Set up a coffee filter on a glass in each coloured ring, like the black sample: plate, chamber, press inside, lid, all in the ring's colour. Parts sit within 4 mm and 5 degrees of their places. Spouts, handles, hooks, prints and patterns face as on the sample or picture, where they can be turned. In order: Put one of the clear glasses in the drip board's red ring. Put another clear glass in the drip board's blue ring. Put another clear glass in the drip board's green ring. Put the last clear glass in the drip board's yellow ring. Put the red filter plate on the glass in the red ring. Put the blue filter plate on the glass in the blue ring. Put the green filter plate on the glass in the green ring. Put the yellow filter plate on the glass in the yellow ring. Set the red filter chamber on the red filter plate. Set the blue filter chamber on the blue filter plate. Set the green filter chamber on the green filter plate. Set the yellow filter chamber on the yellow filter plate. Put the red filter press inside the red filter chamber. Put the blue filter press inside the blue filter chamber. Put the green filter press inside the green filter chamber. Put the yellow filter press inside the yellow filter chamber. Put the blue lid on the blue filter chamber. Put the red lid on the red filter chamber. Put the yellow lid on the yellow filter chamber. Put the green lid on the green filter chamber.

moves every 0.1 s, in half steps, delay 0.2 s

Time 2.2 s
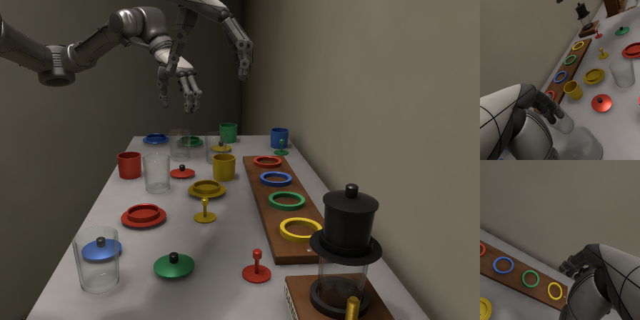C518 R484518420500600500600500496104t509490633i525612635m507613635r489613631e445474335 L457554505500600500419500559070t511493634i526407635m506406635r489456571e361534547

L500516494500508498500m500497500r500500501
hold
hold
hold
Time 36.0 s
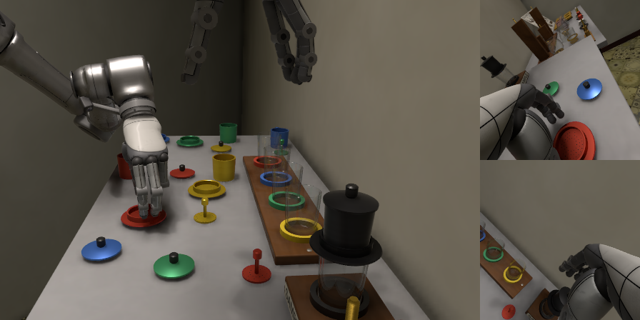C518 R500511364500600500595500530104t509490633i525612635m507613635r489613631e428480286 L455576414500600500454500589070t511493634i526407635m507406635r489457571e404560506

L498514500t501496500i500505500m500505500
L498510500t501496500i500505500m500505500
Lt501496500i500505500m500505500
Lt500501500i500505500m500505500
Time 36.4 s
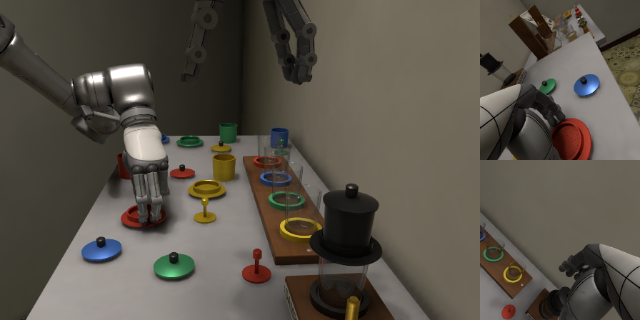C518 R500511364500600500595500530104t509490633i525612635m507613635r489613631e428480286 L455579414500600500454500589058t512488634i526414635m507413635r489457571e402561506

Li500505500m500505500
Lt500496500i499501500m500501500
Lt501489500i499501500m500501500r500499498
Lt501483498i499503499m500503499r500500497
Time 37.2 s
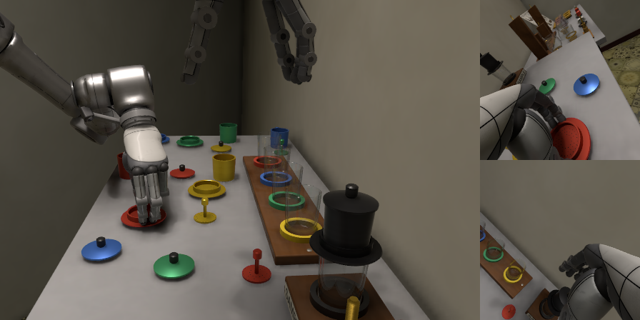C518 R499511364500600500595500530104t509490633i525612635m507613635r489613631e428480286 L455579414500600500454500589053t513486634i526417635m507416635r489457568e402561507

L498494500t501486498i499508499m500507499r500499497
L502482508t501486498r500499497
L513468519t501486498r500499497
L530458535t501485499i499507499r500499497
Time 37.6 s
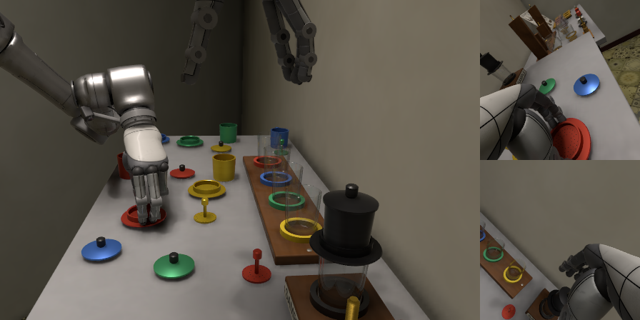C518 R500512364500600500595500530104t509490633i525612635m507613635r489613631e428480286 L455579414500600500454500589053t513486634i526417636m507416635r489456565e402561506

L546454554t501485499
L557454568t501485498r500499498
L563454573t501485498r500499499e518454533
L565456575t501485498
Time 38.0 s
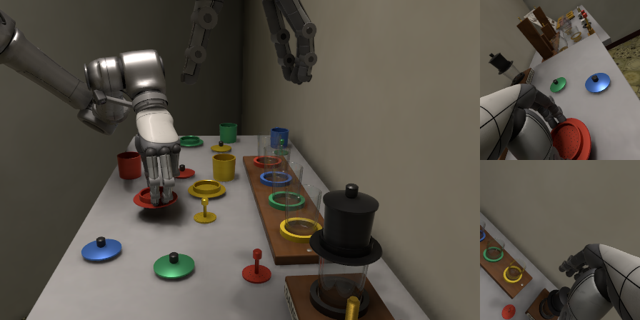C518 R500511364500600500595500530104t509490633i525612635m507613635r489613631e428480286 L463570423500600500454500589053t513486634i526418635m507417635r489455561e407551514

L565458575t501485498r500499500
L566462577t501485498
L566464577t501485498
L566466577t500485498
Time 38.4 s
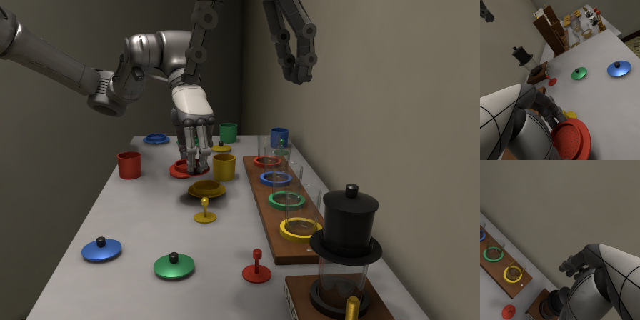C518 R500511364500600500595500530104t509490633i525612635m507613635r489613631e428480286 L478561440500600500454500589053t513486634i526418635m507416635r489454560e410541520

L565468575t500485499
L566470577t500485499
L566474577t500485498
L568476577t500485498
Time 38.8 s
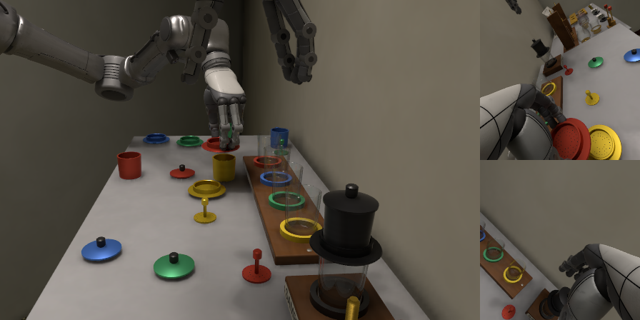C518 R500511364500600500595500530104t509490633i525612635m507613635r489613631e428480286 L492555456500600500454500589053t513486634i526418635m507417635r489453560e413532523

L568480577t500485498
L565488575t500485498
L561498571t500485498
L546510554t500485498
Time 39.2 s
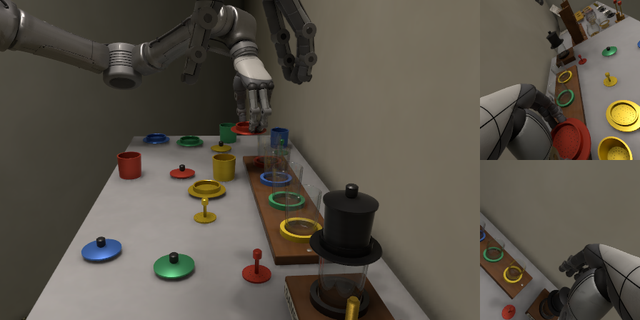C518 R500511364500600500595500530104t509490633i525612635m507613635r489613631e428480286 L507550473500600500454500589053t513486634i526418635m507416635r489453560e419524522

L527520531t500485498
L511518514t500485498
L500508504t500485498
Lt500485498
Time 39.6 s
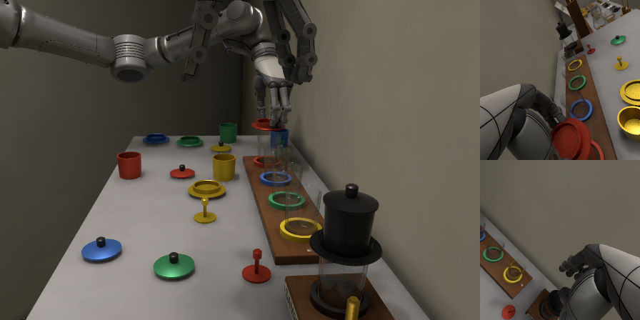C518 R500512364500600500595500530104t509490633i525612635m507613635r489613631e428480286 L516553484499600500454500589053t513486634i526418635m507416635r489453560e423522519

Lt500485498
Lt500485498
Lt500485498
Lt500485498
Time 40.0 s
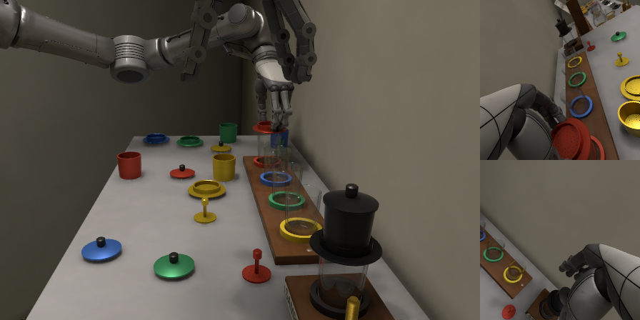C518 R500511364500600500595500530104t509490633i525612635m507613635r489613631e428480286 L516554484500600500454500589053t513486634i526418635m507416635r489453560e423522519

L498498496t500485498
Lt500485498
L498496496t500485498i500506499
Lt500485498
Lt500485498
L498498498t500486498
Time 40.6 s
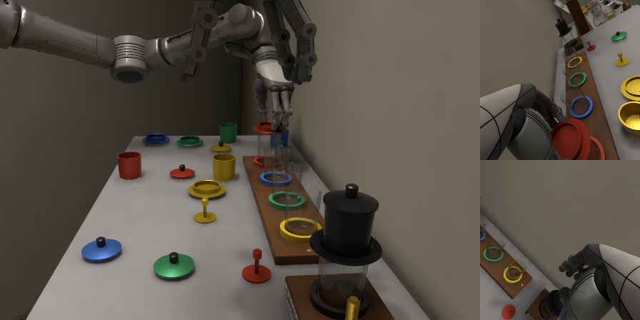C518 R500511364500600500595500530104t509490633i525612635m507613635r489613631e428480286 L517554484500600500454500589053t513486634i526417635m507416635r489453560e423522519

L498504500t500486498i499507499
L498508500t500486498
L496512500t500485499
L496512500t500485499
L498508498t500485499
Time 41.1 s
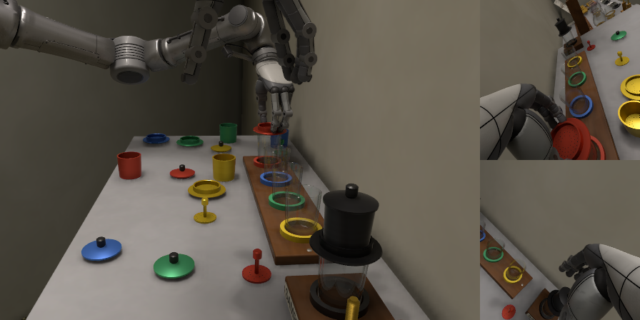C518 R500511364500600500595500530104t509490633i525612635m507613635r489613631e428480286 L517555484500600500454500589053t513486634i526417635m507416635r489453560e423523519

L498504498t500485498
L496500498t500485498
L494500498t500485498
Lt500486498
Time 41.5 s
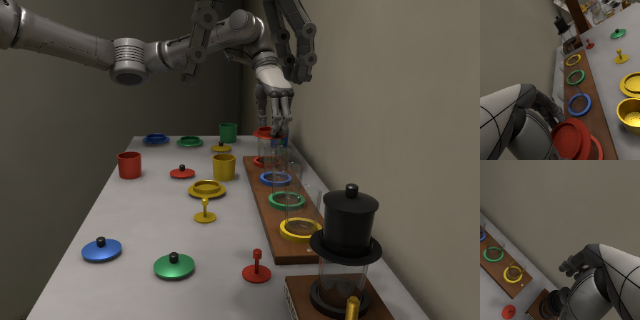C518 R500511364500600500595500530104t509490633i525612635m507613635r489613631e428480286 L516557484500600500454500589053t513486634i526417635m507416635r489453560e423524519

Lt500486498
Lt500485498
Lt500485498
Lt500489499i499505499m500505499
L498498498500498500500t500496500i500502500m500502500
Lt500501500i500499500m500499500
hold
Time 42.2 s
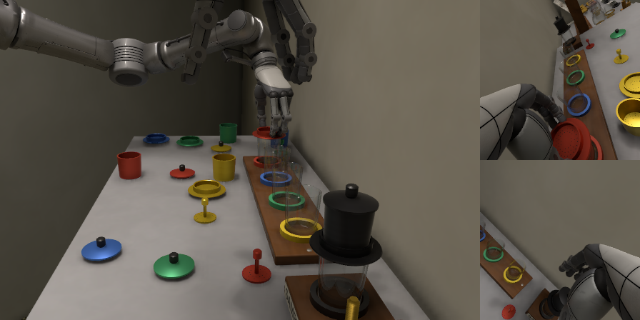C518 R500511364500600500595500530104t509490633i525612635m507613635r489613631e428480286 L516557483500600500453500589053t513486634i526417635m507416635r489453560e422524519

L496496498t500501500i500499500m500499500
L496482500i500499500m500499500
L492466502500498500500t500503500i500497500m500497500
L477454513t499505500i500492500m500493500r500501503
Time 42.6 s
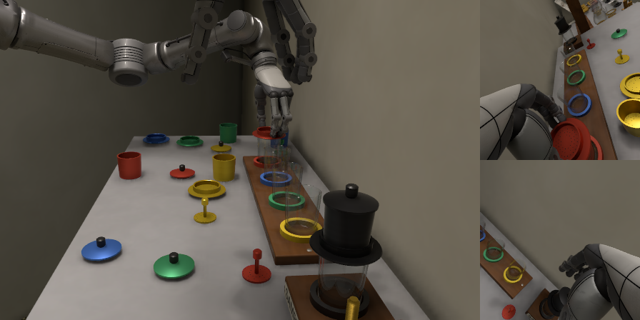C518 R500512364500600500595500530104t509490633i525612635m507613635r489613631e428480286 L516557483500600500453500588056t512488634i526416635m507415635r489453560e422524519

L455454528500498500500t499506500i500490500m500491500r500503506
L432466547500496500500t499503500i499492500r500503507
R496498500 L415484560500494500500r500502507
L407500566
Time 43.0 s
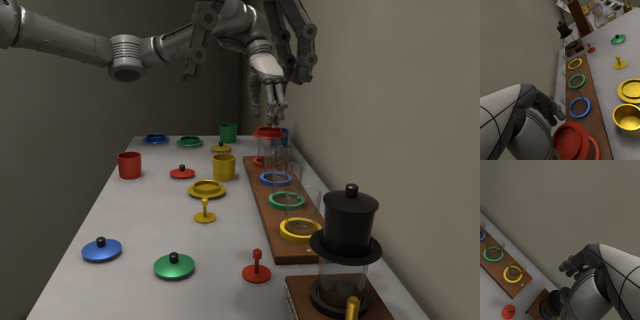C518 R500512364500600500595500530104t509490633i525612635m507613635r489613631e428480286 L510548488501600500451500587070t511493634i526407635m507407635r489456565e415522527

L407510566498496502500r500500503
L407516564498494502500
L407520562
L407524562500496502500r500500501
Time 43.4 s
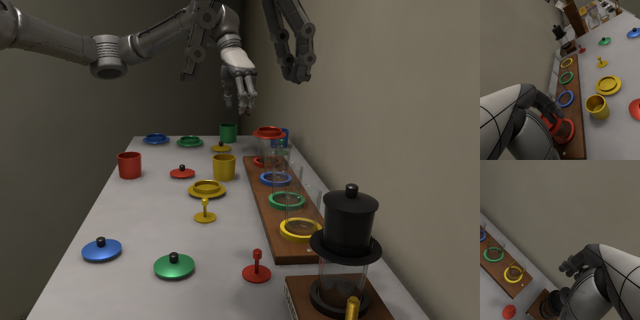C518 R499511364500600500595500530104t509490633i525612635m507613635r489613631e428480286 L493549500501600500449500586072t511494634i525405635m507405635r489457570e400523538

L407526562500496502500
L409528562500496502500
L411530562500494502500e407502520
L411534562500494502500
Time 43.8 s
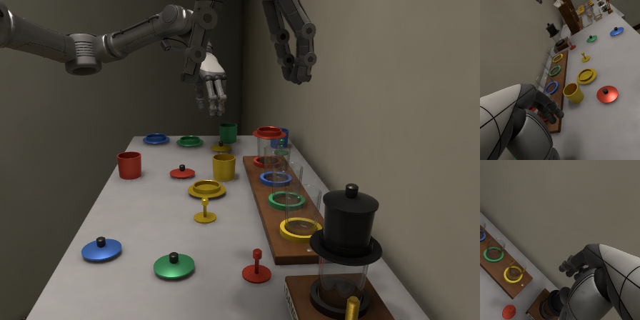C518 R499511364500600500595500530104t509490633i525612635m507613635r489613631e428480286 L471554515501600500445501584072t511494634i525405635m507405635r489457571e372521550

L411538562500496502500
L411540562500496502500
L413542560500496502500
L416544556500496502500
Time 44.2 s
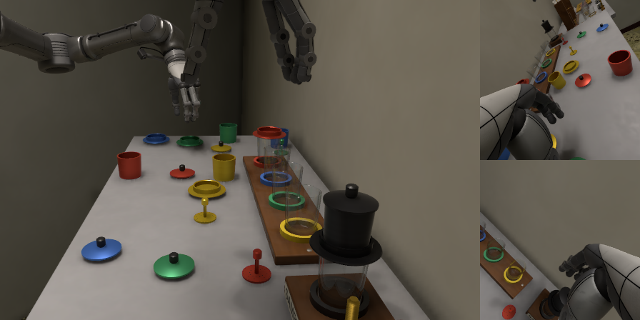C518 R499511364500600500595500530104t509490633i525612635m507613635r489613631e428480286 L453562529501600500442501582072t511494634i525405635m507405635r489457571e351523552

L424546549500496502500
L446542536500496502500
L469532521
L486516509
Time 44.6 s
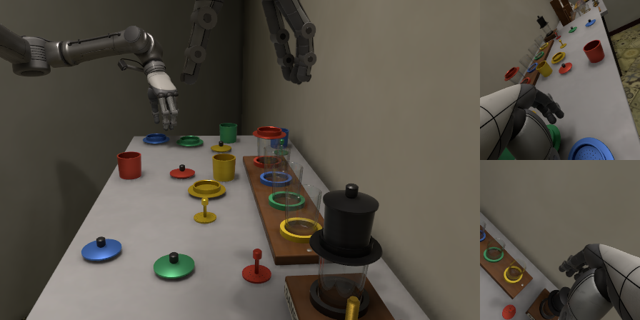C518 R499511364500600500595500530104t509490633i525612635m507613635r489613631e428480286 L436571540501600499440501580072t511494634i525405635m507405635r489457571e337526550

hold
L498498498502500500500
hold
hold
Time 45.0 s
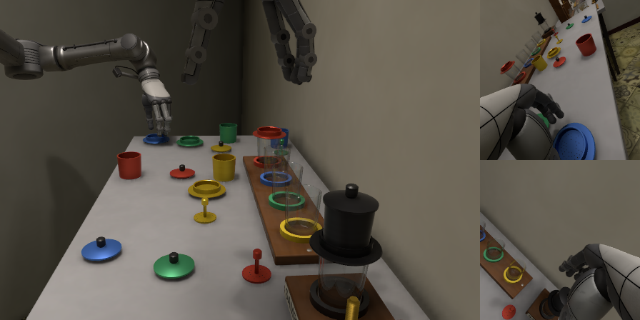C518 R500512364500600500595500530104t509490633i525612635m507613635r489613631e428480286 L434575542500600499439501579072t511494634i525405635m507405635r489457571e335527549

L496506500t500499500i500502500m500502500
L496516500t501496500i500505500m500505500
L498520498
L500518498t501496500i500505500m500505500
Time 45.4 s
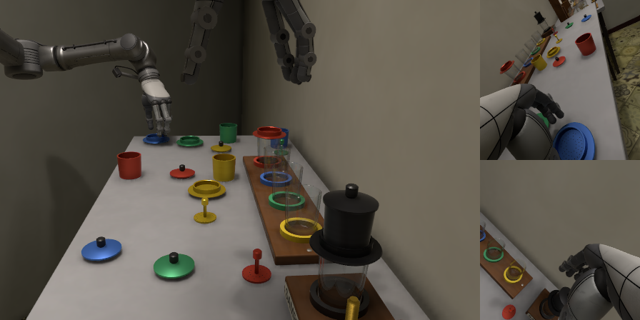C518 R499512364500600500595500530104t509490633i525612635m507613635r489613631e428480286 L434576542500600500439500579071t511493634i525406635m507406635r489457571e335528549

L498512500t501496500i500505500m500505500
L498506500t501496500i500505500m500505500
Lt500501500i500505500m499500500
Li500505500
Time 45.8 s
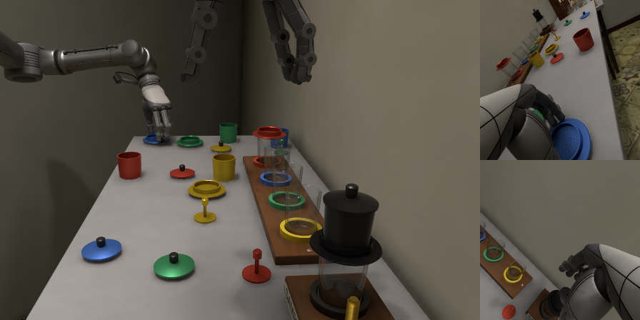C518 R499512364500600500595500530104t509490633i525612635m507613635r489613631e428480286 L434580542500600500439500579061t512489634i525413635m507411635r489457571e336529549

Li500505500
Lt500496500i500502500m501502500
Lt501491500i500503500m501504500r500500498
Lt501490499r500500497
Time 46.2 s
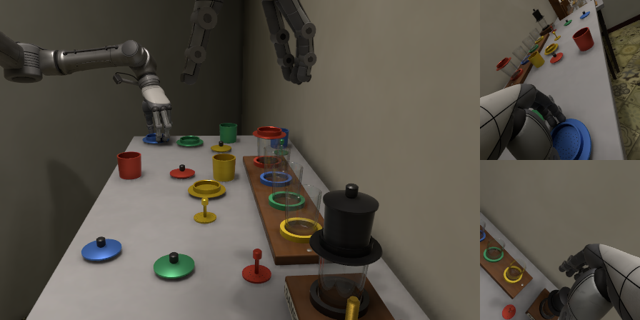C518 R499512364500600500595500530104t509490633i525612635m507613635r489613631e428480286 L434580542500600500439500579061t512491634i526416636m506411635r489457571e336529548

Lt501490499i499504499m500504499r500500497
Lt500492499i499503499m500503499r500500497
Lt500492500r500500497
L498500498500498500500t500492500r500499497
hold
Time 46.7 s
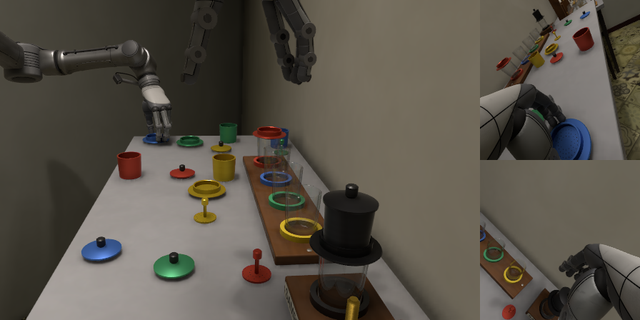C518 R499512364500600500595500530104t509490633i525612635m507613635r489613631e428480286 L434580542500600500439500579060t512489634i526415635m507412635r489457567e336529549

L498500498500498500500
hold
hold
hold
L498500498500498500500
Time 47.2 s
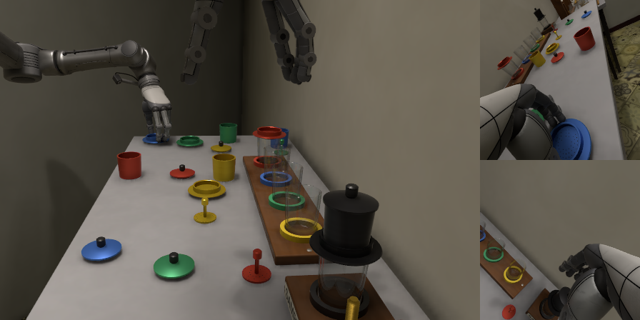C518 R499512364500600500595500530104t509490633i525612635m507613635r489613631e428480286 L434580542500600500438501579059t512489634i525415635m507412635r489456565e335529548

hold
hold
L498500498500498502500
hold
L498500498500498500500
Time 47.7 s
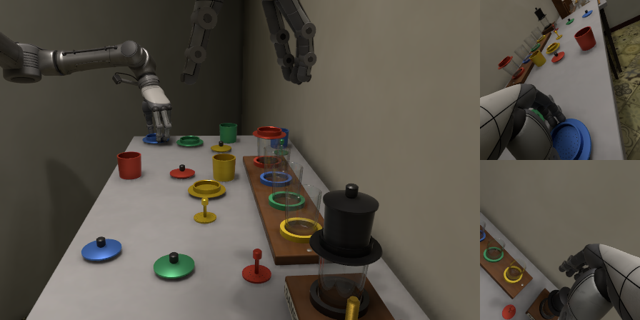C518 R499512364500600500595500530104t509490633i525612635m507613635r489613631e428480286 L434580542500600500437501578059t512489634i525415635m507412635r489456565e335529548

hold
hold
L498498498
hold
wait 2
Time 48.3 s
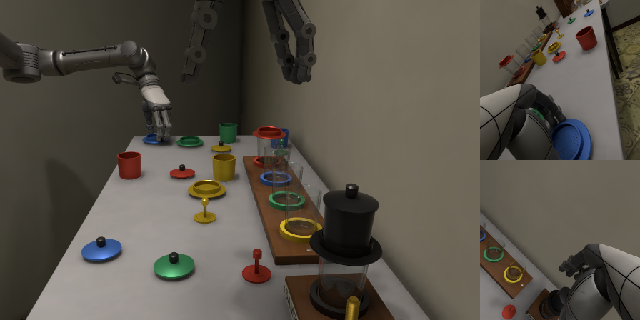C518 R499512364500600500595500530104t509490633i525612635m507613635r489613631e428480286 L434580542500600499436501577059t512489634i525415635m507412635r489456565e335529548

hold
L498496498
hold
L498496498t500491499i500503500m500506499
Lt500491500i500507500m500505500r500499499
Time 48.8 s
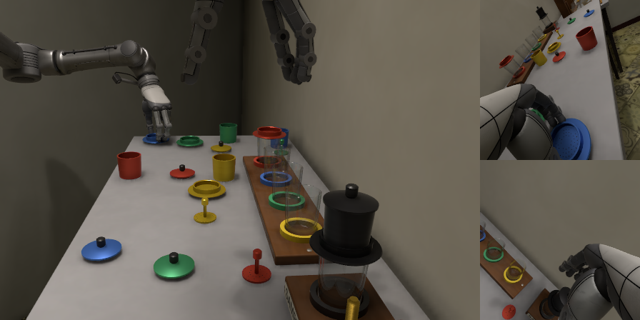C518 R499512364500600500595500530104t509490633i525612635m507613635r489613631e428480286 L434579542500600499436500577055t513486634i525416635m507414635r489456565e335529548

L498498498t500490499i500508499r500499498
L498502498t500488499i499509499m500506499r500499498
Lt501486498r500499497
Lt501485498
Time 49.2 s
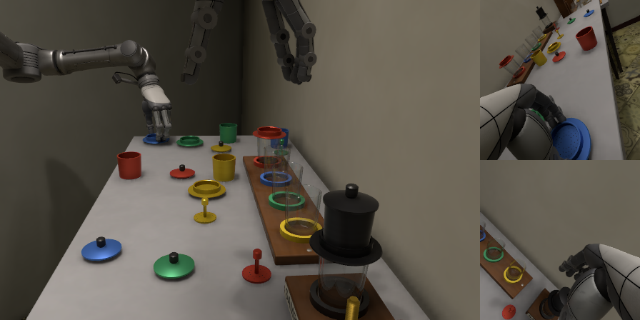C518 R499511364500600500595500530104t509490633i525612635m507613635r489613631e428480286 L434579542500600499436500577053t512486634i526418635m507416635r489455563e335529548

Lt501485498
Lt501486498r500500499
L498500498t501486498
L498494498t501486498
L500486496t501486499
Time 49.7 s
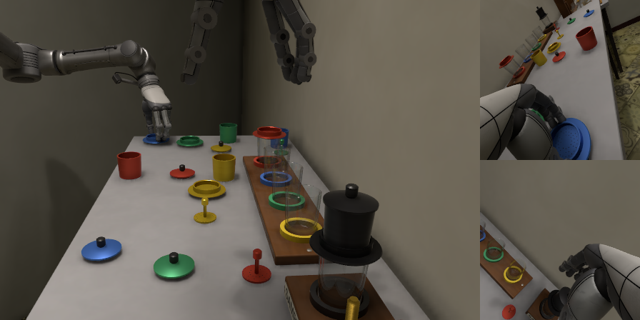C518 R499512364500600500595500530104t509490633i525612635m507613635r489613631e428480286 L434579542500600499436501577053t513486634i525418635m507416635r489454561e335529548

L511472483t501486499
L527462467t501486499
L548454448t501486499
L563452433t501486498
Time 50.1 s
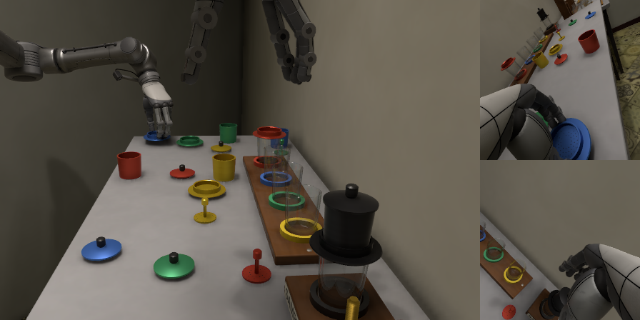C518 R499511364500600500595500530104t509490633i525612635m507613635r489613631e428480286 L437575539500600500436500577053t513486634i525418635m507416635r489454561e337528549

L569454425t501486498
L571456423500502500500t501486498
L573458423t501486499
L575460423t501486499
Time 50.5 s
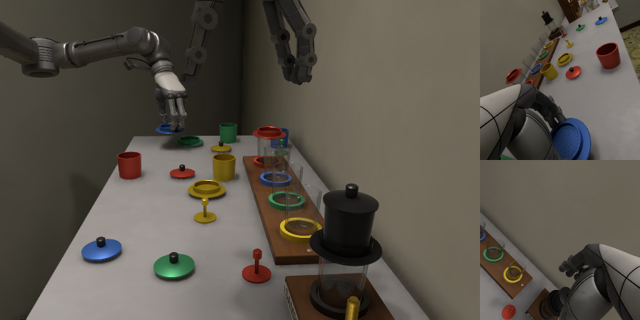C518 R500512364500600500595500530104t509490633i525612635m507613635r489613631e428480286 L451566524499600500437499578053t513486634i525417635m507416635r489454561e352525551

L573464421t501486499
L573464421t501486498
L574466419t501486498
L576468419500502496500t501486498
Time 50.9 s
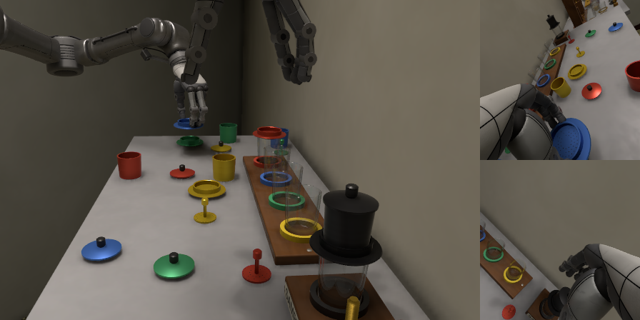C518 R499512364500600500595500530104t509490633i525612635m507613635r489613631e428480286 L468558508499600500437499578053t513486634i525417635m507416635r489454561e371524549

L576470419t500486499
L574470419t500486499
L574472417t500486499i499509499
L576476417t500486498
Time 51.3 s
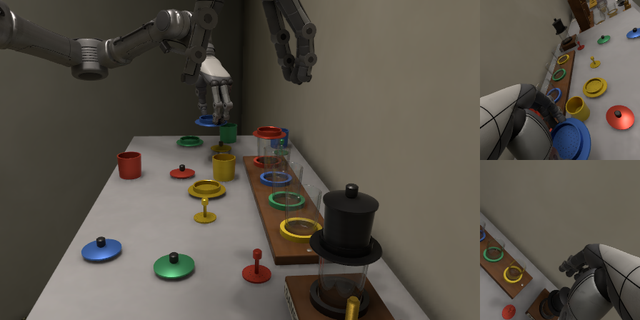C518 R500512364500600500595500530104t509490633i525612635m507613635r489613631e428480286 L484552491500600500438499578053t513486634i525418635m507416635r489454561e392525541

L576480417t500486498
L576482417t500486499i499508499
L578488416500502498500t500486499
L576496419t500486499
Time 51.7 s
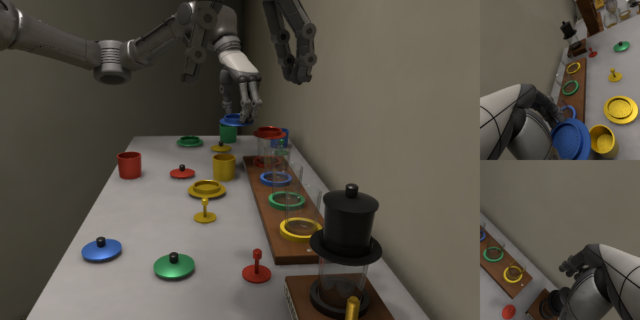C518 R500512364500600500595500530104t509490633i525612635m507613635r489613631e428480286 L501548474500600500438500578053t513486634i525418635m507416635r489454561e412526528

L571508423t500486499
L561520431t500486499
L540530454t500486498
L519532477t500486498
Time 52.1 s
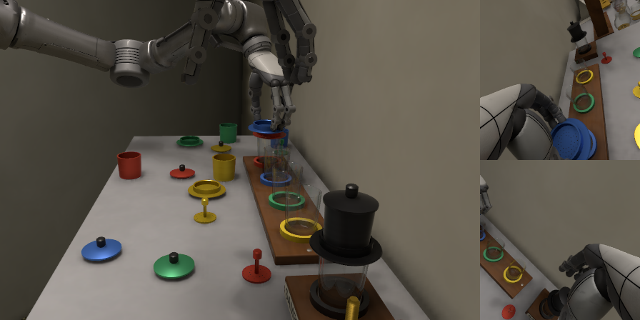C518 R500512364500600500595500530104t509490633i525612635m507613635r489613631e428480286 L516549458499600500439499579053t513486634i525418635m507416635r489454561e427525513

L504520494t500486498
L498508498t500486499
Lt500486499
Lt500486499
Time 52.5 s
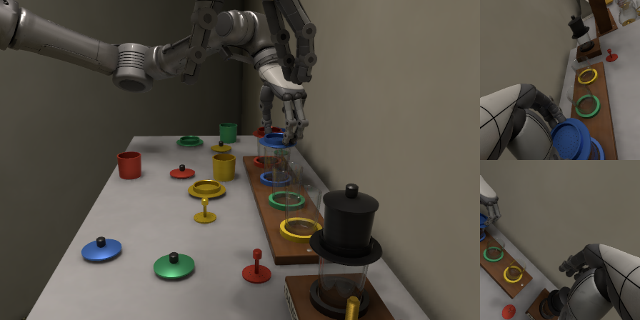C518 R499512364500600500595500530104t509490633i525612635m507613635r489613631e428480286 L519554455500600500439500579053t513486634i525418635m507416635r489454561e428527509

Lt500486499
Lt500486499
Lt500486499
L498498502t500486498
Lt500486498
Lt500486498
Lt500486499
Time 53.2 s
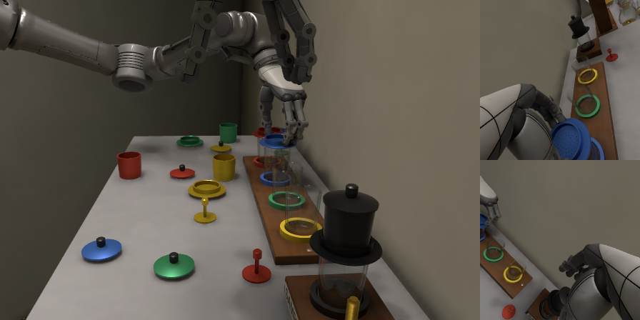C518 R499512364500600500595500530104t509490633i525612635m507613635r489613631e428480286 L519554455500600500439500579053t513486634i525418635m507416635r489454561e428527510

Lt500486499
L498500500t500486499
L496506500t500486499
L496510498t500486498
L498512498t500486498
L498510500t500486498
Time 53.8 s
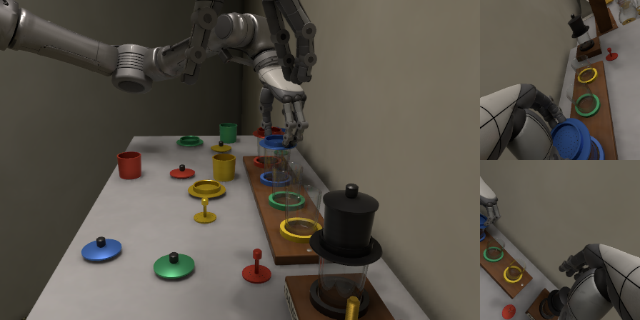C518 R499512364500600500595500530104t509490633i525612635m507613635r489613631e428480286 L519556455500600500439500579053t513486634i525418635m507416635r489454561e428528510

L498506500t500486499
Lt500486499m500505500
Lt500486499
Lt500486498
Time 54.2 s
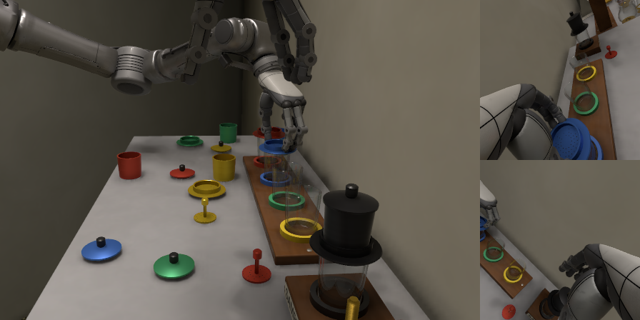C518 R499512364500600500595500530104t509490633i525612635m507613635r489613631e428480286 L519557455500600500439500579053t513486634i525418635m507416635r489454561e427528509

Lt500486498
Lt500486498
Lt500493500i500504500m500502500
Lt500500501i500501500m500501500
L498500500500498500500t500501500i500499500m500499500
hold
L496490500t500500499i500498500m500498500
